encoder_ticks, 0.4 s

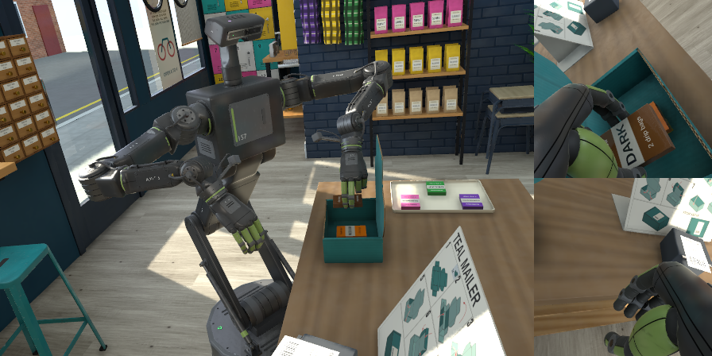R joints 46 75 -45 119 70 -60 40, 456 -291 956, -3 21 -98, 99 10 -1, 26, tips 15 27 125, 21 67 126, 4 67 126, -12 67 121, -27 70 109. L joints 100 41 -111 114 69 -42 37, 457 63 931, 0 1 -100, -68 73 1, 54, tips 15 -13 124, 24 -81 125, 7 -81 125, -10 -42 56, -22 -42 51. Torso joints 413. Base. Camera 1247 -779 1523, -75 53 -40, 61 78 -12
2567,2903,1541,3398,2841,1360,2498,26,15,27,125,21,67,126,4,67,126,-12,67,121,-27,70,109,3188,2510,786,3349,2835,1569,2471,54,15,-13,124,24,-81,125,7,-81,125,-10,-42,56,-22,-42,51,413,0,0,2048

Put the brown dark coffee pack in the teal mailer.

2570,2904,1542,3400,2843,1357,2498,25,15,27,125,21,67,126,4,67,126,-12,68,121,-27,70,109,3126,2411,792,3221,2808,1593,2477,39,16,-21,124,23,-77,124,6,-78,124,-10,-42,56,-22,-42,51,412,0,0,2048
